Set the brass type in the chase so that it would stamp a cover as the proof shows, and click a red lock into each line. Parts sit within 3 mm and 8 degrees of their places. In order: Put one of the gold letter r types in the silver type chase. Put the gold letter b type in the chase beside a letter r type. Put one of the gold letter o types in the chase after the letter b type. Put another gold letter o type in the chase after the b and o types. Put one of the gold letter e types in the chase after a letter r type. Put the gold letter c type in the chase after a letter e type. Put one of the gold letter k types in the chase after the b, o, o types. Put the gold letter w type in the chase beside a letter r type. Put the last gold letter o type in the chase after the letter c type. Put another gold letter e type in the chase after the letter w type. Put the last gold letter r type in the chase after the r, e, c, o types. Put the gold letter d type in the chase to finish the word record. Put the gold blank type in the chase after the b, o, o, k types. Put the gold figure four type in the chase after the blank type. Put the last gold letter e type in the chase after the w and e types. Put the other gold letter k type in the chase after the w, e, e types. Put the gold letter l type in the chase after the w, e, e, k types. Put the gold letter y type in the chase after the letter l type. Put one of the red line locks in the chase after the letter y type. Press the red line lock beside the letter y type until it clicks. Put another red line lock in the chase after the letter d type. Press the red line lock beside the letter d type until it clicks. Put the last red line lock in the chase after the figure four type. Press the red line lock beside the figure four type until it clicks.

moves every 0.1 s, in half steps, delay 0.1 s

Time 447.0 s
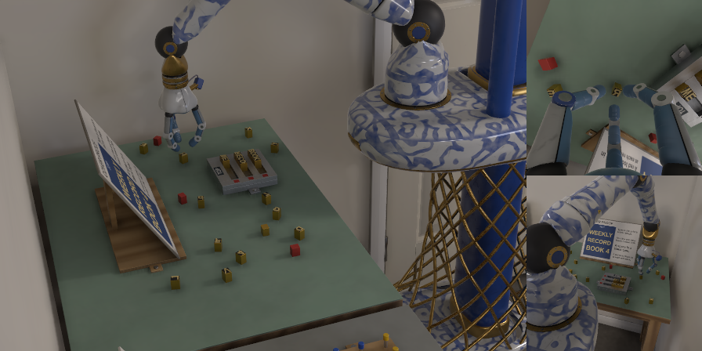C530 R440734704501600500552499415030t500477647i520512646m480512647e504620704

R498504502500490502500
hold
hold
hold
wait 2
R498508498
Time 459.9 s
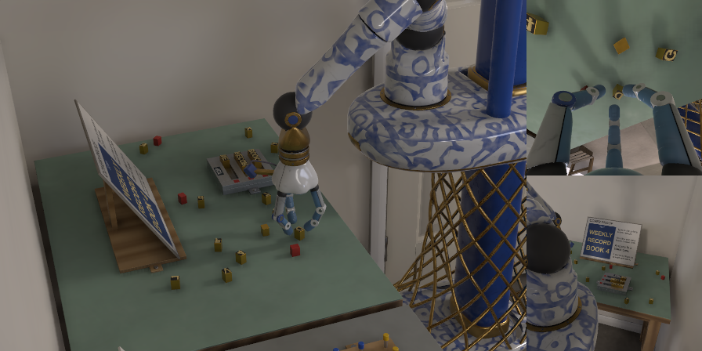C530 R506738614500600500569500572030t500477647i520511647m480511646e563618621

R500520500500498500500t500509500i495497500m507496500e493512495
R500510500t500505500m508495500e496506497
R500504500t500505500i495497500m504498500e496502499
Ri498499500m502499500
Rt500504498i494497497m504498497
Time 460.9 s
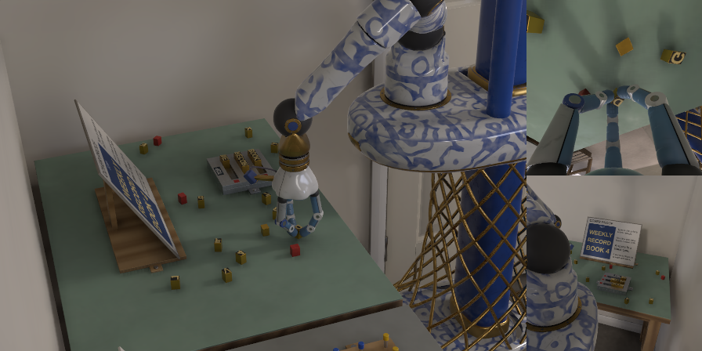C530 R506738614500600500569500573010t500491643i514505646m486505646e563618622

R496438512500494502500i496501499m504501499
R487450534502484502500
R477470561502472502500
R465486588501456504500
R458494609501444506500
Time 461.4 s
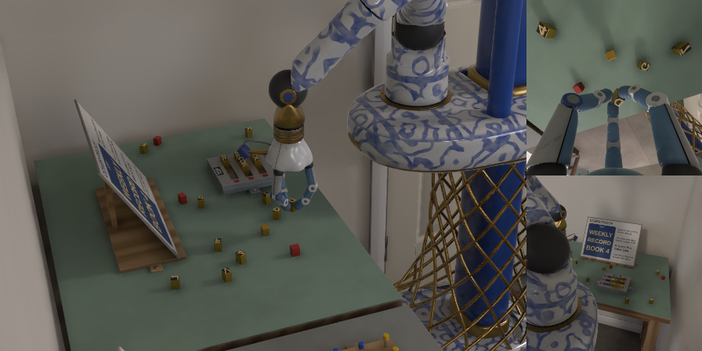C530 R502728623498600500557501582013t500488645i515507646m485506646e563610627

R454498619501440508500e433466555
R454500623503440508500e430470560
R454502623505440509500
R454504621505440509500
R457506613505442507500
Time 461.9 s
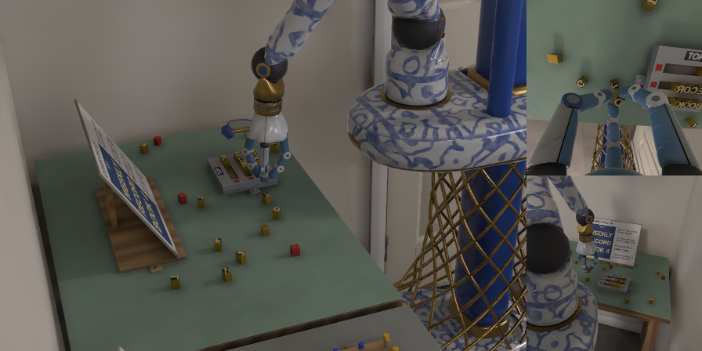C530 R489728654491600498506502600013t500488645i515507646m486506646e545601643

R463510600505450507500
R471512575505462507500
R481510550503476505500
R490506525502486502500
R496502512502494500500
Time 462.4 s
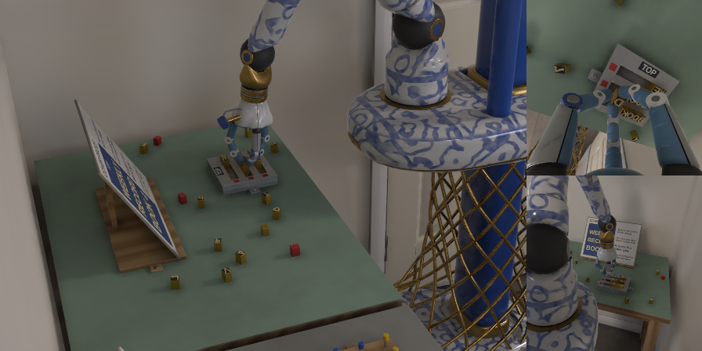C530 R480730674487599498472498596013t500488645i515507646m486506646e530599661

hold
hold
hold
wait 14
R498508498
R498516498
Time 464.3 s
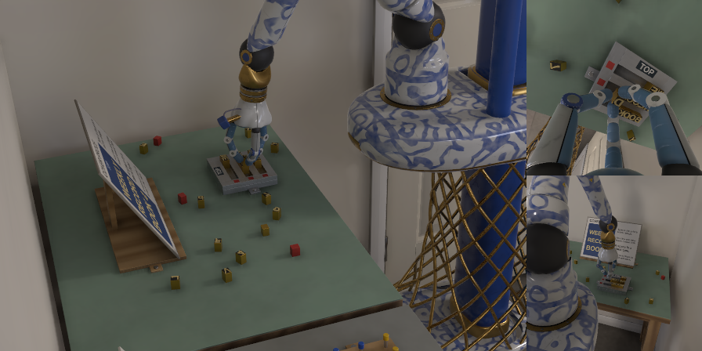C530 R480731675487599498470498595013t500488645i515507646m485506646e529599661

R498518500
R500514502
R502512502
R502510502
R504506501
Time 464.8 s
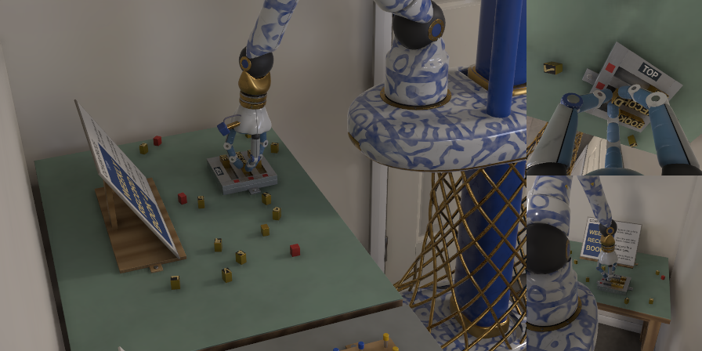C530 R480735675487599498470498595013t500488645i515507646m485506646e525602662

R504504501504500499500
R500504500509500491500
R494506497514500486500
R492508497514502486500i495499498
R494506499514502490500
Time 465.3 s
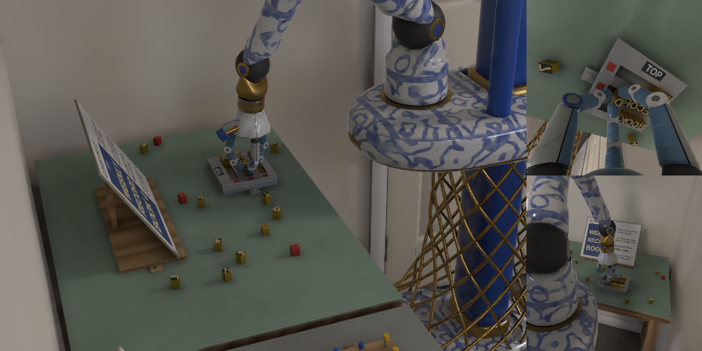C530 R480736675493600504470494595013t500488645i515507646m486506646e526606655

hold
R498500500504500499500
hold
hold
hold
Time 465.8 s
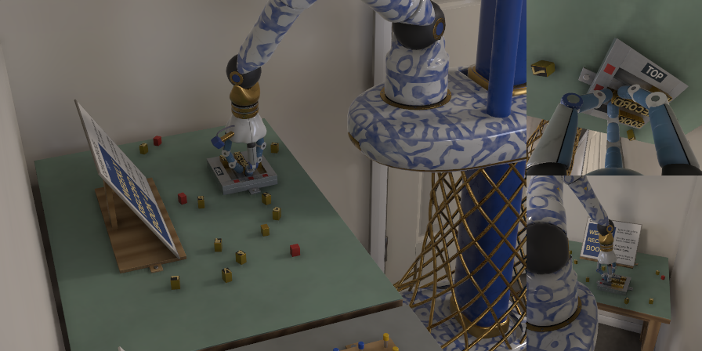C530 R480737675497599511470489595013t500488645i515506646m485506646e527610648

hold
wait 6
Rt500499500
Rt500497501i498501499m502501499
R500498500t500493502i502503500m498503500
Rt500491502i504504501m496505501
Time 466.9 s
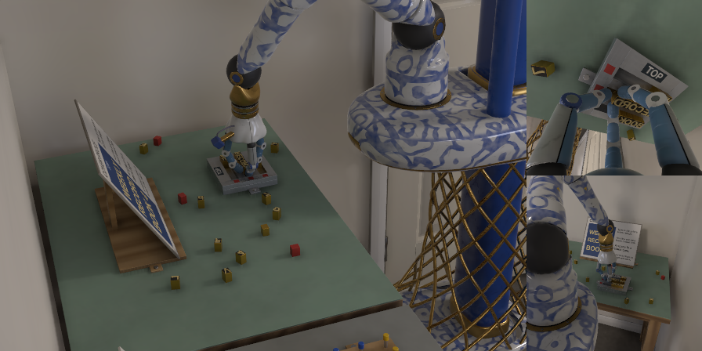C530 R480737675497599511470489595016t500486645i515507646m484507646e527610648

Rt500492501i504504500m496505500
Rt500492501i503503500m497503500
Rt500493501m499501500
hold
Rt500495502
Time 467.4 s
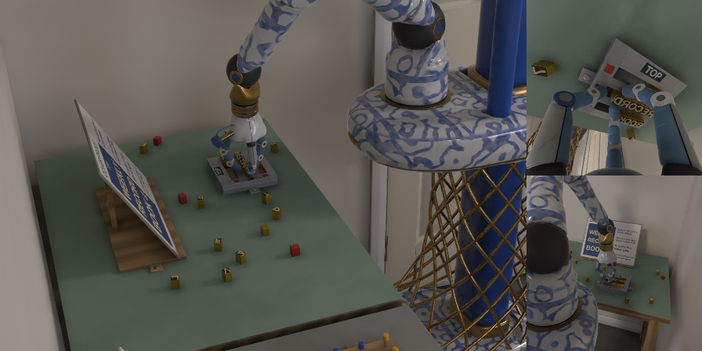C530 R479737675497599511470489595028t500479645i519511646m481511647e527610648

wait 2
R500494500t500495502
R500486498t500494502i501500500m499500500
R503476496500498500500t500498501
R503470490500492498500t500502499
R504474470499476496500t500503499
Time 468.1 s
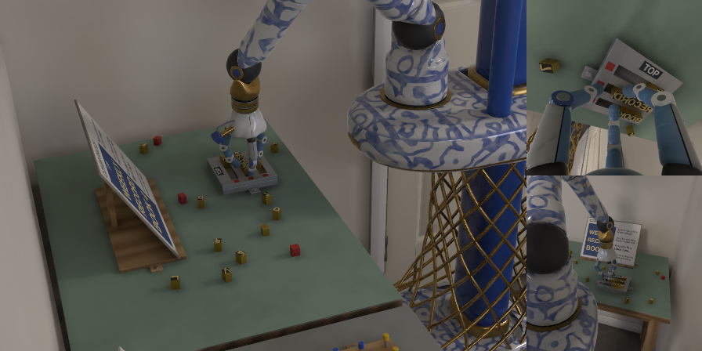C530 R480732674497599510468489594032t500474647i520511646m480511647e530607648

R508482449499458496500t500503499
R513492423497436493500
R518498404495422491500
R519500396495416491500e524494487
R520500392495412493500e520498485
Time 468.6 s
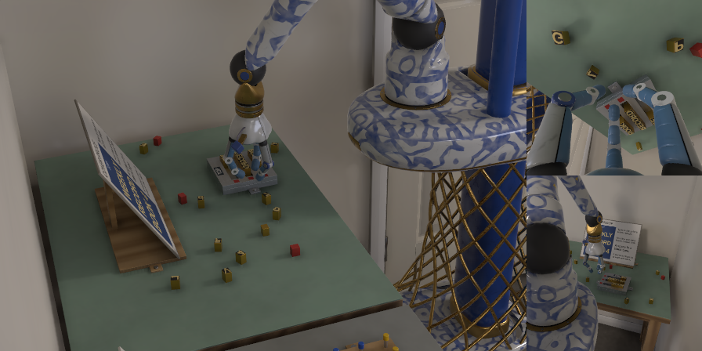C530 R483730656498600507426494567030t500477647i520511646m480511647e535604647

R520502392495412495500
R517504395495414495500
R517514401495420495500
R515522411494428497500
R512524435494448497500
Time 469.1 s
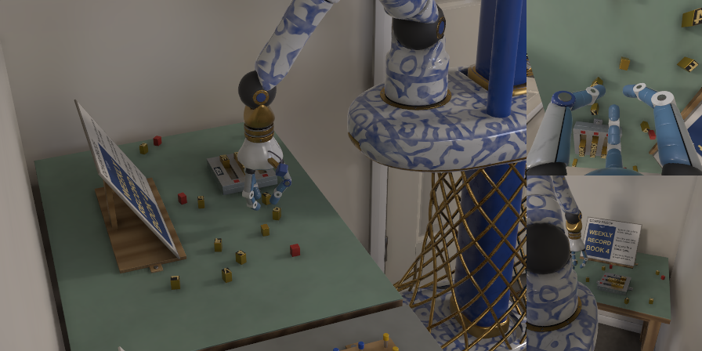C530 R489732629500600502400500497030t500477647i520511646m480511647e538605643

R508518459496466499500
R505512479496482499500
R502504488498492500500
hold
hold
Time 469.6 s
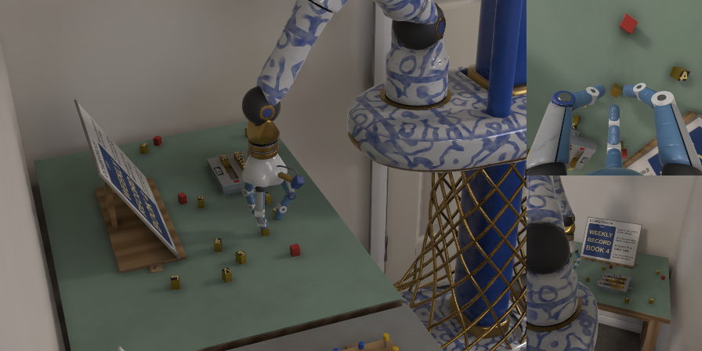C530 R491736620500600500404500474030t500477647i520511646m480511647e537608641

hold
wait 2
R503508505500496500500
R505516507500494500500
R503524505498494500500
R501526504498494500500t500503500i498499500m503499500
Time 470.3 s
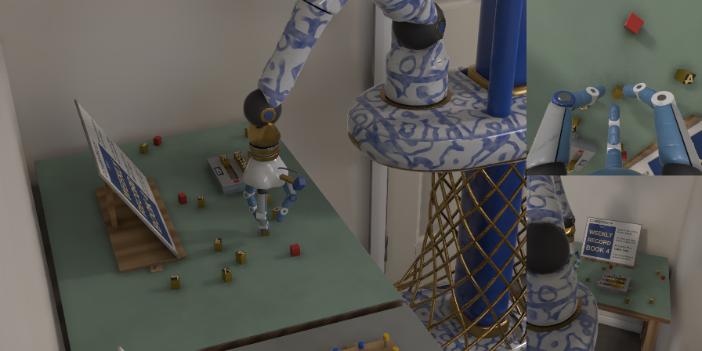C530 R491738621500600500404500471030t500477647i520511646m480511647e536609641

R502520502t500508500i493496500m508496500
R502510500t500504500i497499500m503499500
Rt500504498i495497498m506496497
Rt500507497i491495496m510494495
Rt500508496i489494495m511493494
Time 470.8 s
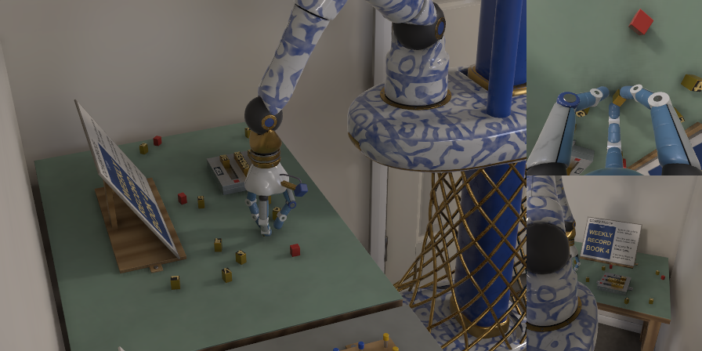C530 R492742621500600499405500469017t500484645i515508645m486507645e533611641

hold
Rt500503499
Rm510498496
R500496500t500500501i492498497m509499497
R500484502t500499501i493499498m507500498
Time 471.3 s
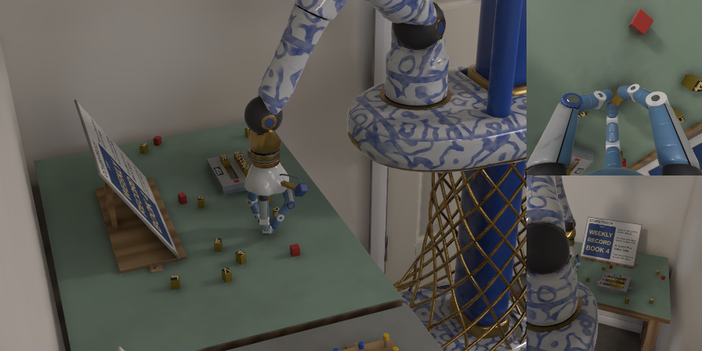C530 R492742621500600499405500469011t500490643i515505645m486504645e533611641

R500466502t500498501i494500498
R499446504500504502500t500498501i495500498m506500498
R500436512502508502500i495501498m505501498
R499448532500524502500t500498500
R497468558500544502500i495501498
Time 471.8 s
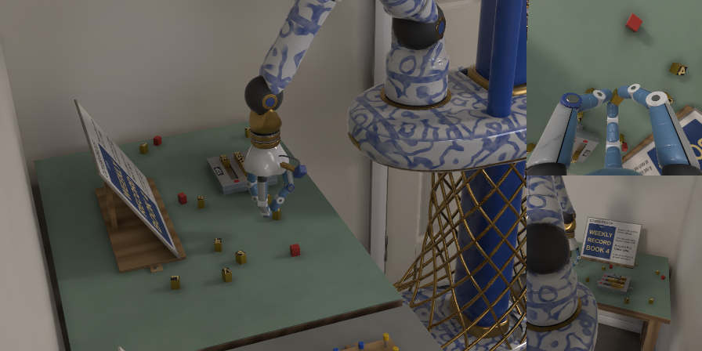C530 R492730623499600499404499474013t500488645i515506645m486505645e538604644

R495486586497566504500i496500499m504500499
R495496604497580506500t500499501e504480527
R495500615495586505500e498484530
R497502619495590505500e489484535
R495502618493590505500e482486542
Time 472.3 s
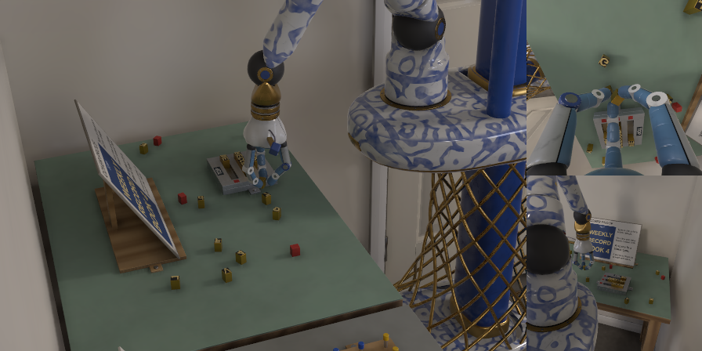C530 R489728651493600498412495546015t500486645i515507646m486506646e539597654

R495504617493588505500e475490547
R496510607493582505500e469496548
R496516596493572505500e464500549
R497516572493554503500
R499512548496536501500
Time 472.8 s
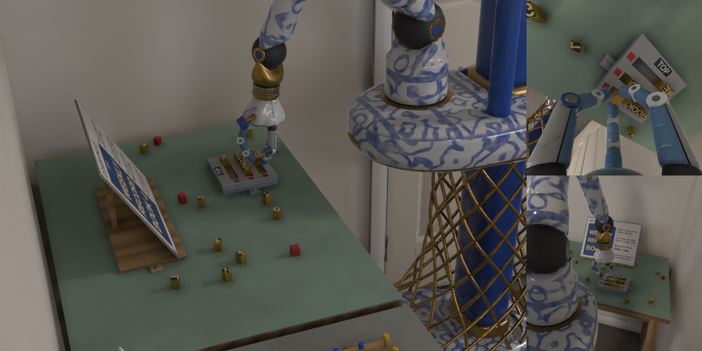C530 R488730676488599497458497591015t500486645i515507646m486506646e532595665

R498508524500518502500
R499504510500508500500
R500500502500502500500
R500500500
hold
hold
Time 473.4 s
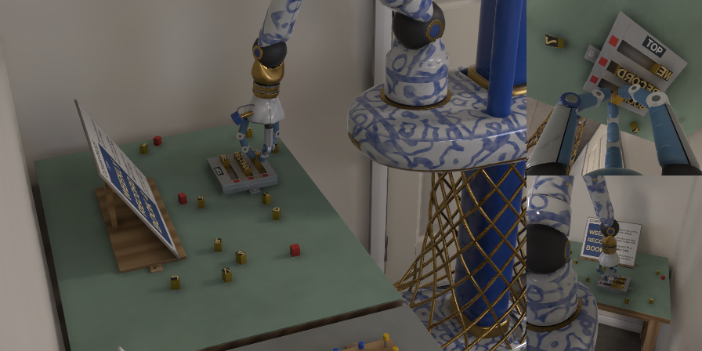C530 R487732681487599498470498595015t500486645i515507646m486506646e529596669

hold
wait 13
R500506502500496500500
R500512502502492500500
R498514500
R500514500
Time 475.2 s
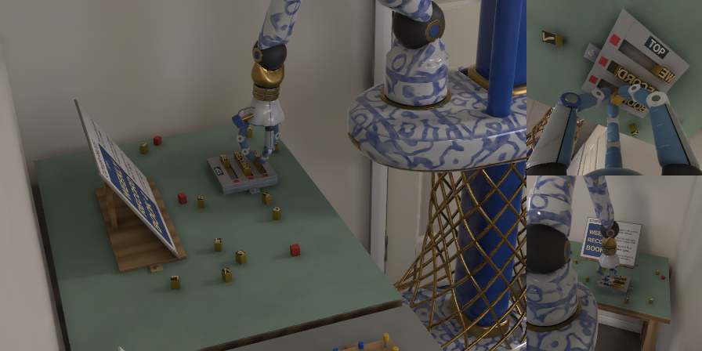C530 R487733681487599498467498594015t500486645i515507646m486506646e528597670

R502512502
R502510502
R502506500502500500500
R504504501505500497500
R500504500507500491500
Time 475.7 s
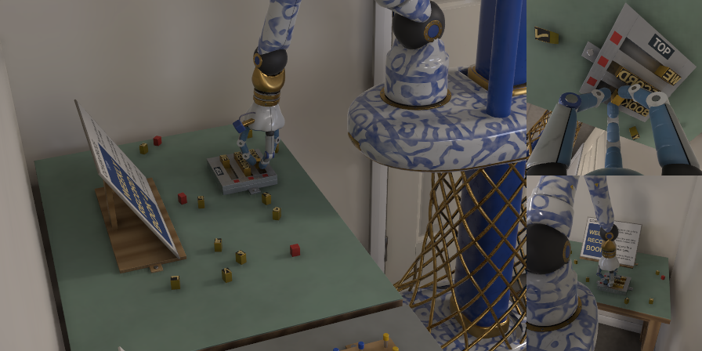C530 R487736681487599499467497594015t500486645i515507646m486506646e525598671

R496504499512500486500
R496504497514502486500
R496502497514502490500
R498500500509500493500
R498500502
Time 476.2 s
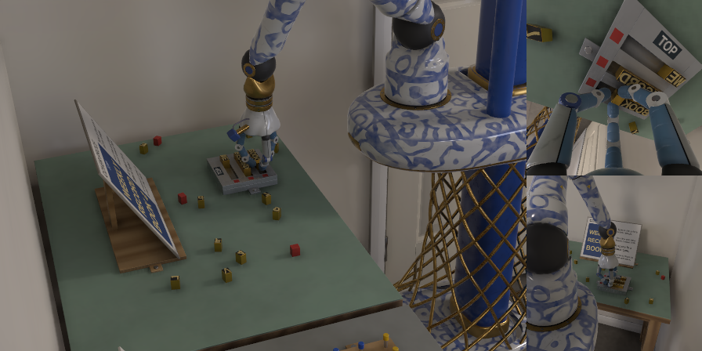C530 R487737681498600509467490594015t500486645i515506646m486506646e527606653

R500500500502500500500i496500499
hold
R500500500m504500498
hold
hold
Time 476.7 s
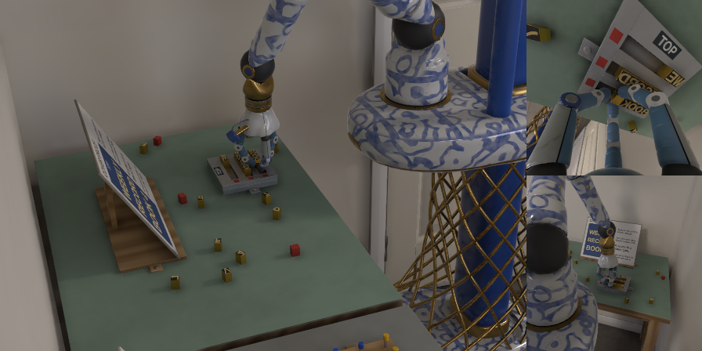C530 R487737681497599510467489594015t500486645i515506646m486506646e527606653

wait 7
Rt500499500i498501499m503500499
Rt500497501i500502500m500502500
Rt500494501i502504501m498504501
Ri503504501m497504501
Rm497504501
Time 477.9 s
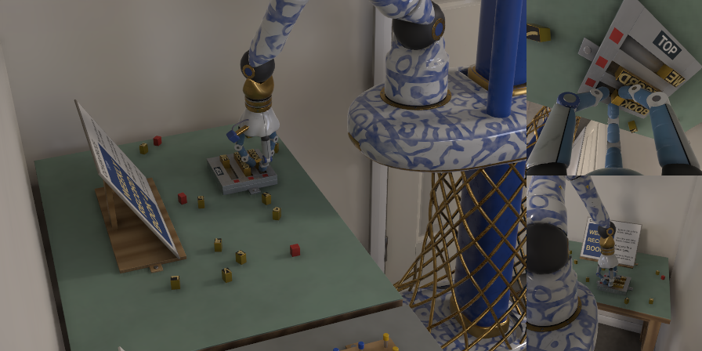C530 R487737681497599510466489594021t500481646i515508646m483509647e527606653

Ri504503501
Ri504503501m500501500
hold
Ri504503502m500499500
hold
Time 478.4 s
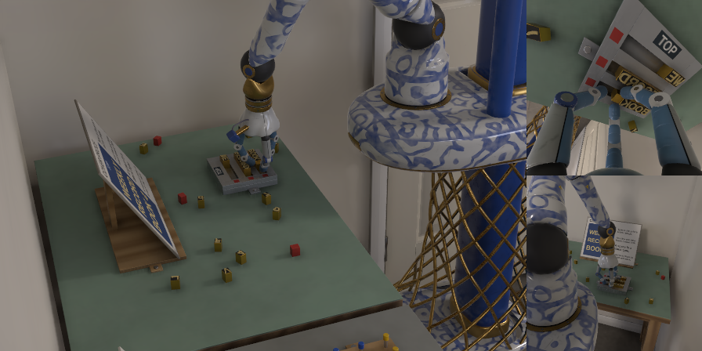C530 R487737681497599510467489594024t500480646i516510646m482511647e527606653

Ri505502502
hold
R498496502i505502502
R500488500t500499501i507503502m499501500
R500478498500498500500t500497500i508504501
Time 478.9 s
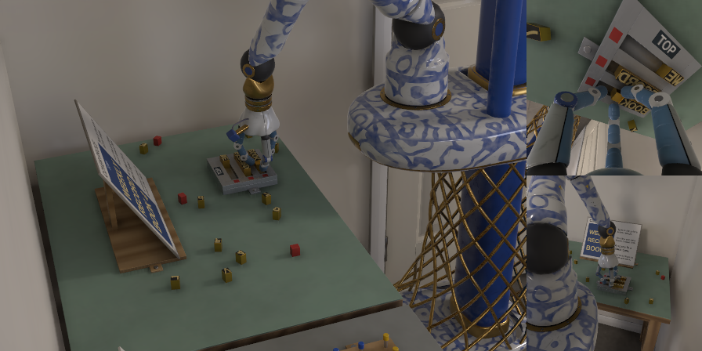C530 R487736681497599510467489594025t500480646i518511647m482510647e527606653

R499468494500496498500m498501500
R496470475498484498500i501500500
R493482450499468496500i497498499
R491492424499448494500
R486496401499432494500
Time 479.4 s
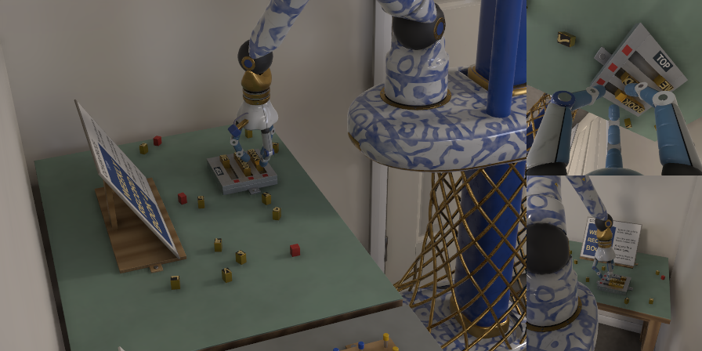C530 R486730674498600509451491587032t500477646i522513647m480511647e533603651

R486498387497424493500
R487500383497422493500
R485500383497420493500
R485498383495420493500
R485498385495422495500
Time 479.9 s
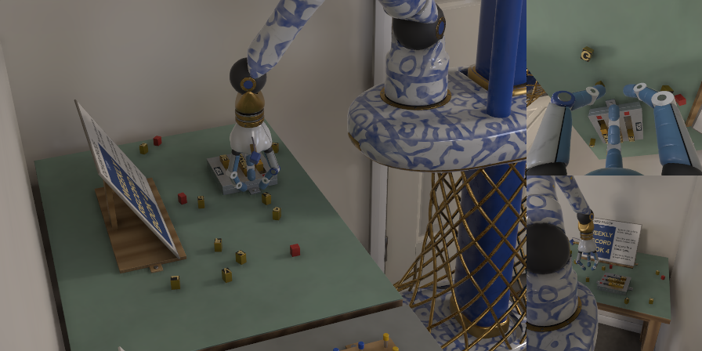C530 R483730644499600506406497534031t500477646i521512647m480511647e537605645

R485500383495422495500e498524475
R485502385496422497500
R485504383494422497500
R486510389494424497500
R486518401494432499500
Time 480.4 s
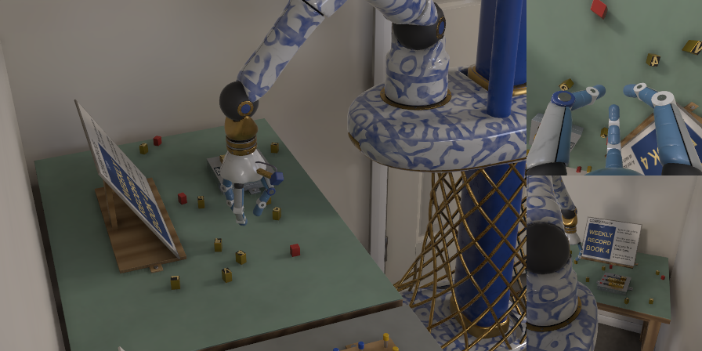C530 R480731610500600502409501458031t500477646i521512647m480511647e534614637

R489522422496446499500
R492518446496464499500
R494512471496480501500
R498506488498490502500
R501502496
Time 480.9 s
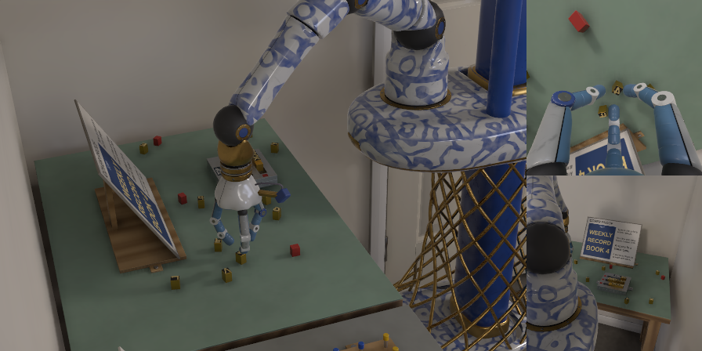C530 R478735597500600500426500433031t500477646i521512647m480511647e531621634

hold
hold
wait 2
R502506502
R506516503
R506524503
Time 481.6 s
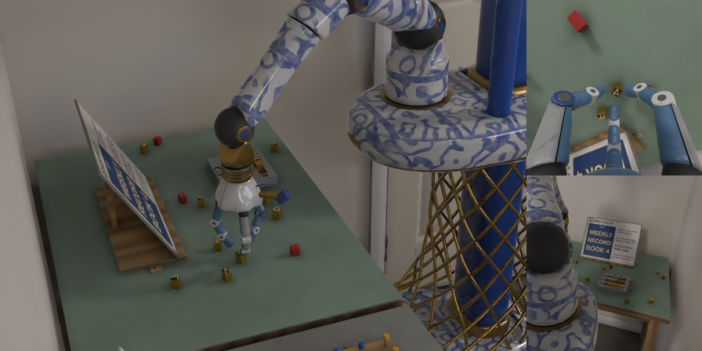C530 R479736597500600500426500432031t500477646i521512647m480511647e531622634

R504526503t500502500i498499500m504498499
R502520502t500508500i493496500m505497499
R502510502t500510500i491495500m505497500
R502504500t500504500i495497500m504498500
R500500500t500504500i495497500m504498500
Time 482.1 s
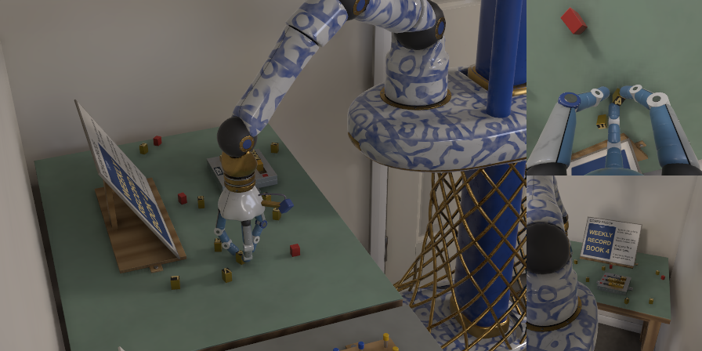C530 R479741598500600500426500432018t500485646i515509647m484509647e530624633

Rt500501499i497498498m503499498
Rt500505498i493496496m507497496
R500498500t500506497i489495494m510495495
R500484500t500504498i491497496m509496496
R500468502t500501499i493498497m507498497
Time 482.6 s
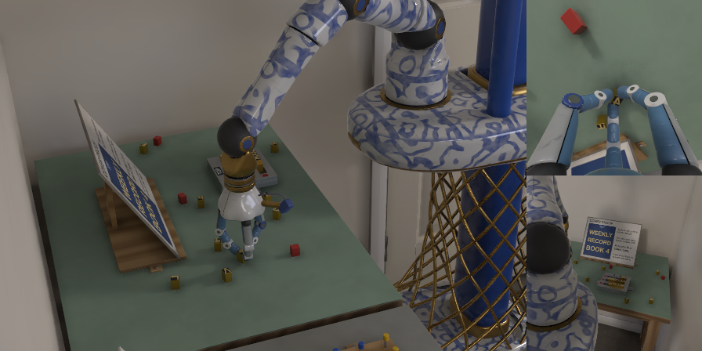C530 R479740598500600500426500432010t500491644i513505646m485505646e530623633

R501450506500504500500t500497501i496500498m505501498
R502440512500510500500
R507448535500526500500
R509468564500546502500
R512486595497568504500e527452524
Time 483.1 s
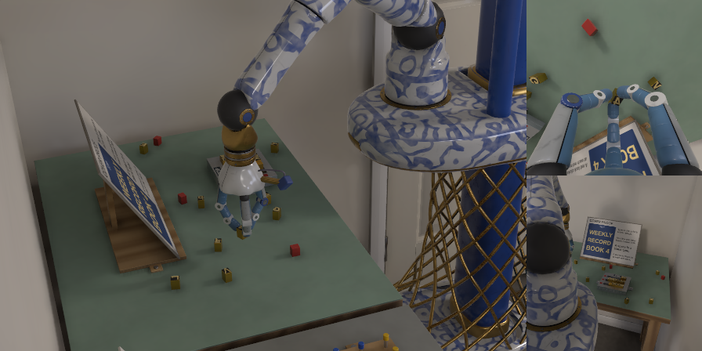C530 R480728603499600499418499443013t500488645i514505646m485507646e533615637

R517496618497584506500
R519500628497592504500
R519500630495594503500m504499499
R519500630493594503500
R519500630493596505500
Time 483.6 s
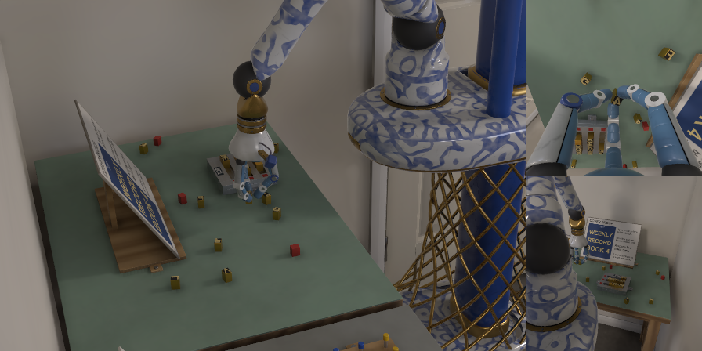C530 R484727634494600498402495518013t500488645i514505646m485507646e538603646

R519502630493594503500
R517504630493592503500
R517510620492586503500
R517514606492578503500e475494547
R513514579494558501500
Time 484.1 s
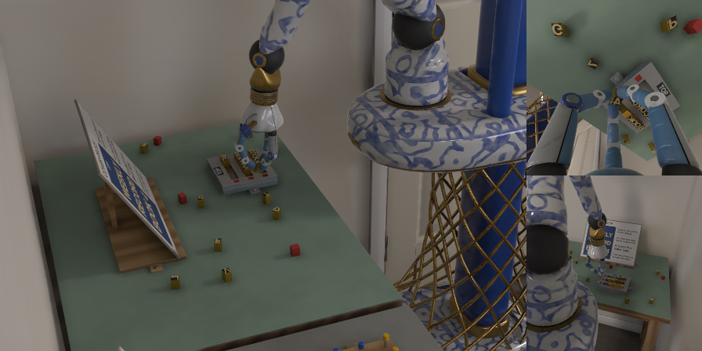C530 R487729667489599497447497585013t500488645i514505646m485507646e535596659

R509510552498536502500
R504506527500518502500
R502504512500510500500
hold
hold
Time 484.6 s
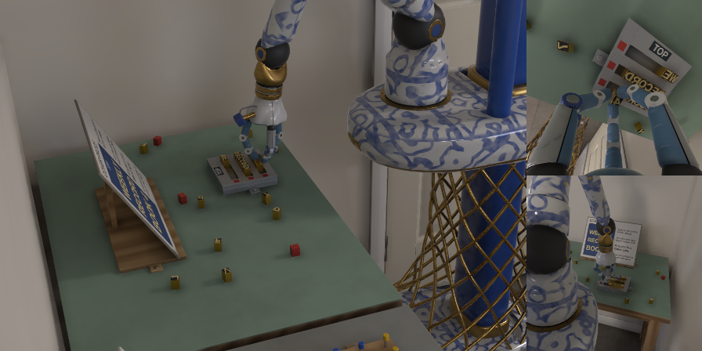C530 R489731677487599498471498596013t500488645i514505646m485507646e531596666

hold
hold
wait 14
R498506502500510500500
R494512501500518500500
R494514501500514500500
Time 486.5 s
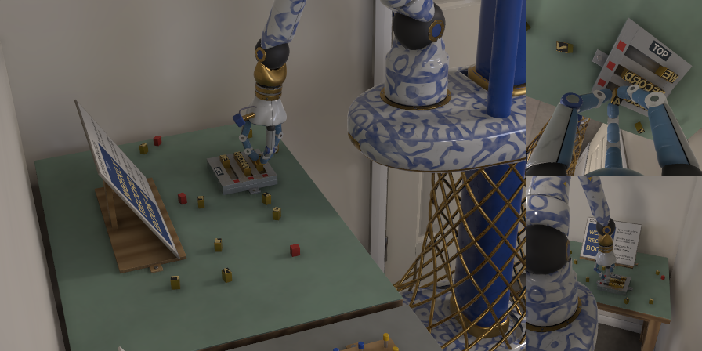C530 R488731677487599498473498596013t500488645i514505646m485507646e531596665

R498514502
R502512502
R502508502
R504506501502500500500
R504504501504500499500
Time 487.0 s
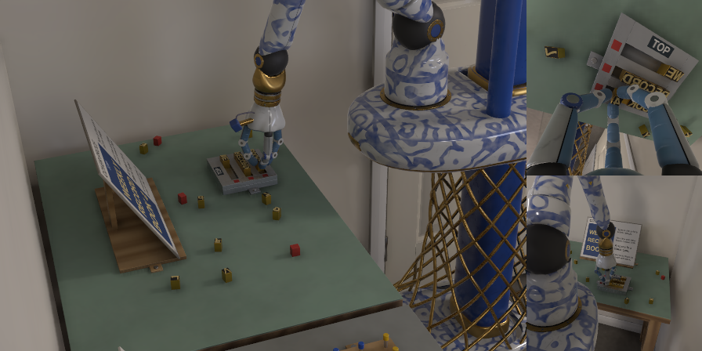C530 R488735678487599499479498598013t500488645i514505646m485507646e528599665

R500506498509500491500
R494506497515500484500i495500499
R494504497516500484500
R496502499514502490500
Ri495500498
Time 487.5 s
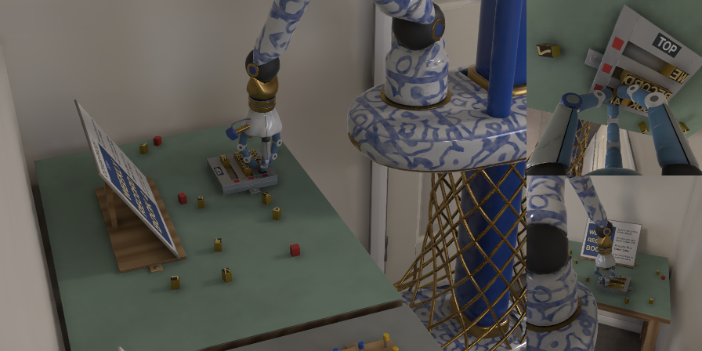C530 R488736678496599509478490597013t500488645i514505646m485507646e530606649

R498500502504500499500
hold
R500500500500500500500
hold
hold
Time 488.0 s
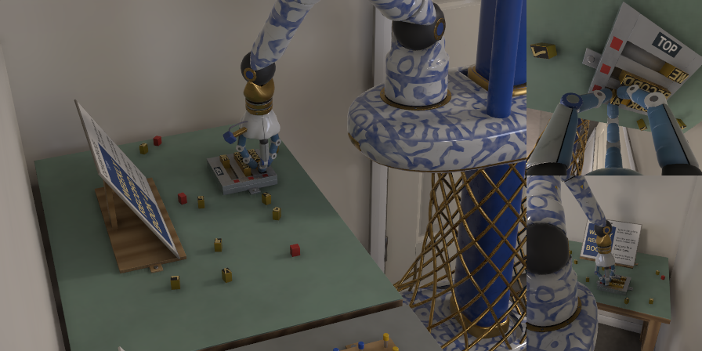C530 R487737678497599512479488597013t500488645i514505646m484507646e530607648

hold
hold
hold
hold
hold
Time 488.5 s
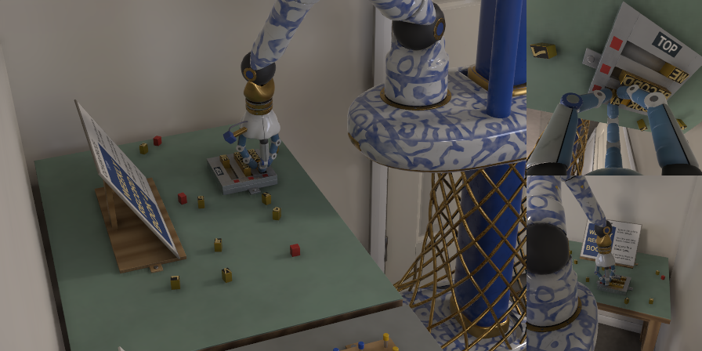C530 R487737678497599512479488597013t500488645i514505646m484507646e530607648

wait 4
Rt500499500i497501499m504500498
R500498500t500495501i501503500m501502499
Rt500493501i503505500m498503500
Rt500493502i504505501m498503501
Rt500496501i503504501m498503501
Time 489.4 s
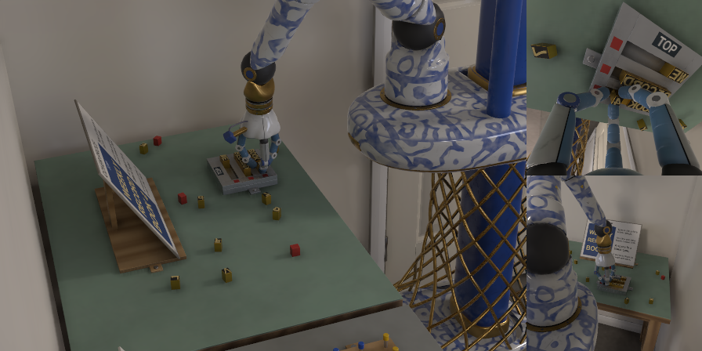C530 R487736678497599512479488597020t500482646i516508646m483509646e530607648

hold
Ri501501500m500501500
hold
Ri502500500
hold
Ri502500501
R500494500
R500486500t500498500i503501501m498500500
R500478500500498500500t500497500i503501500m498501500
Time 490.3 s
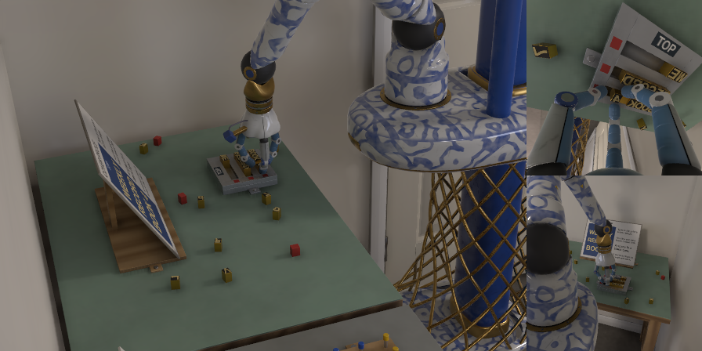C530 R487736678497599512479488597025t500480647i518511647m482511647e530607648

R497472504500494500500i502501500
R487474508500478498500t500499500
R476482515503458496500
R462492523503436494500
R451498529503420494500
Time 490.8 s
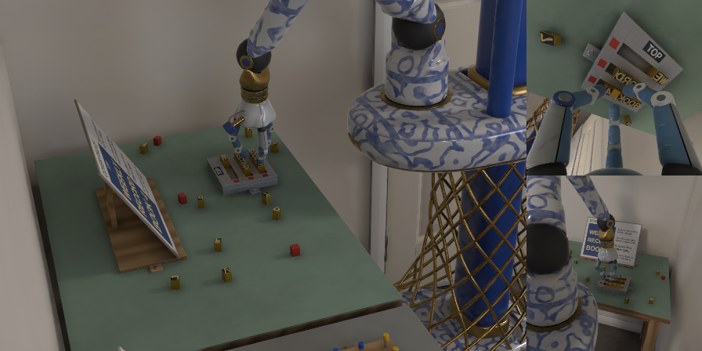C530 R484730680496599512458488590030t500477647i520511647m480512647e532604651

R447498533505412495500
R444498534505408495500
R445498532505408495500
R444500534507408495500
R447500533507408495500
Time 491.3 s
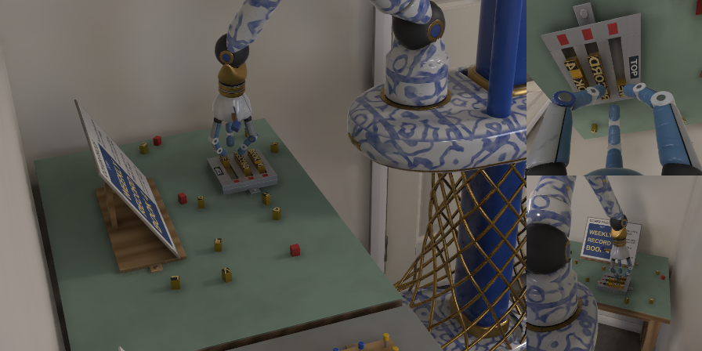C530 R468730689492599512403490522030t500477647i520511647m480512647e521604666

R447498533509406493500
R444498534509408493500e473512545
R445498532509408493500
R447500533511408496500
R446500535511408496500
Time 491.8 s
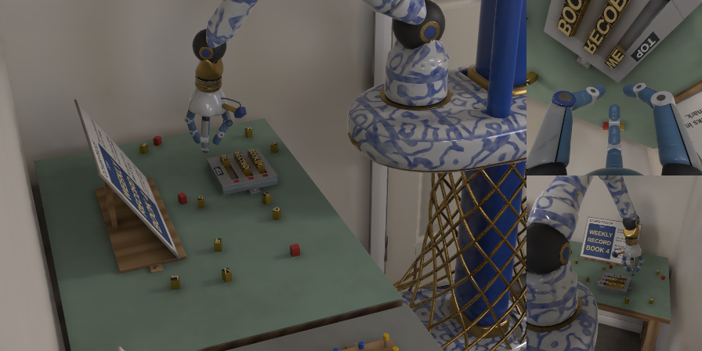C530 R453730697488599512419497441030t500477647i520511647m480512647e514607679

R447500533511408494500
R447498533513408494500
R445498532515408496500
R445500532515408494500
R447500533515410494500
